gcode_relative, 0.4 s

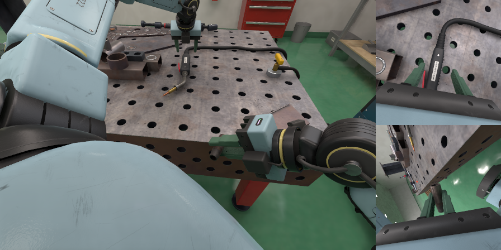R 258 194 90, -26 78 -56, 18 -53 -83, 19. L 532 654 84, 30 35 -89, 77 -64 1, 65. Camera 71 63 386, 43 54 -72, 78 -62 0

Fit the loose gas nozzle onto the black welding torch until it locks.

T1 G91 G1 X0.0 Y0.0 Z0.0 A0.0 B0.0 C0.0 S0.0
T2 G91 G1 X0.0 Y1.5 Z-4.1
